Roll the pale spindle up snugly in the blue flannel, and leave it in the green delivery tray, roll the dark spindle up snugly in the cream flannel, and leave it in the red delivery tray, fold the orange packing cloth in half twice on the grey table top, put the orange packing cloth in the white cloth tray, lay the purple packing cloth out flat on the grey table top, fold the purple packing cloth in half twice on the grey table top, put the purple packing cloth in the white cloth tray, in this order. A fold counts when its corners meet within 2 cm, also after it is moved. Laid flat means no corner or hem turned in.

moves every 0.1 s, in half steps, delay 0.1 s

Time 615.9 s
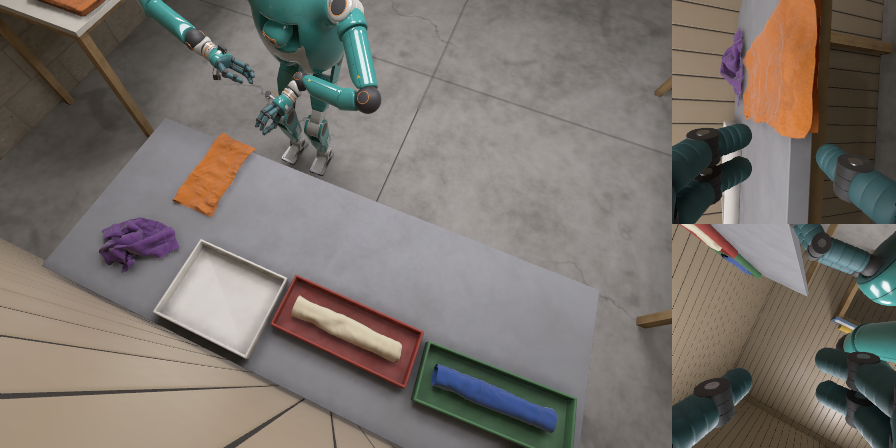C566 R425727492578513438548551571039t500471646i512527647m488528647e327704578 L436768471439530426513595528040t500529646i512472647m488472647e534733477

R498480490467518494500e503524497
R487486487470524496500e503524497
R478498482473528501500e503524497
R469504480477534507500e504522498
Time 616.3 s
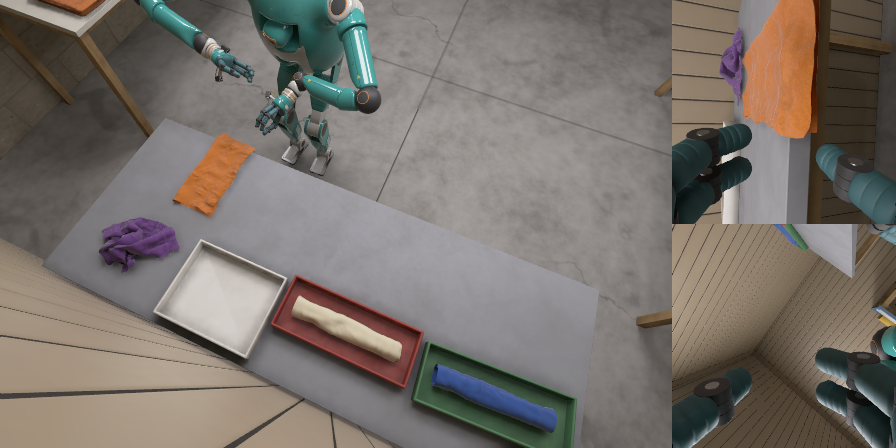C566 R424723490570496429558562553039t500471646i512528647m488528647e327708577 L436768472439530427513595528040t500529646i512472647m488472647e534733477

R464516481483538512500e504520498
R461526481489538514500e503520497 L500502500
R457534483494538521500e504520498
R454542486500538526500e503520500
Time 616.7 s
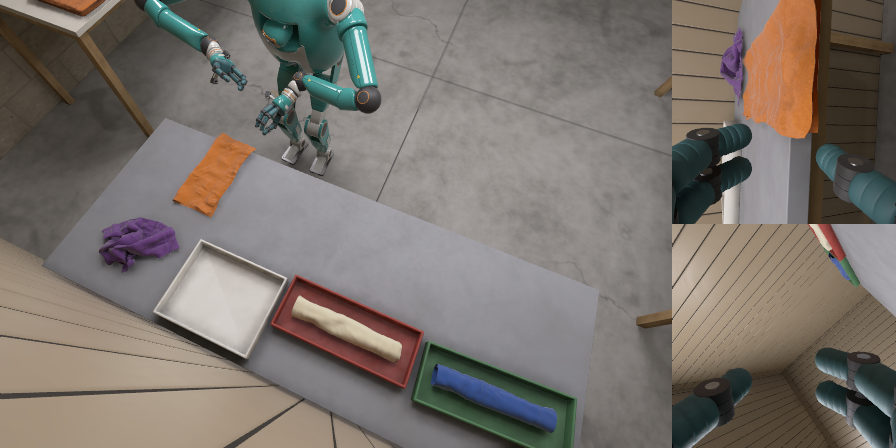C566 R415726485548490413563573526039t500471646i512528647m488528647e328713576 L436768471439530427513595528040t500529646i512472647m488472647e534733477

R454550491505536529500e503518500
R456556498509534530500e504518498
R459556503510530532500e504516498
R461558507515528533500e504516498
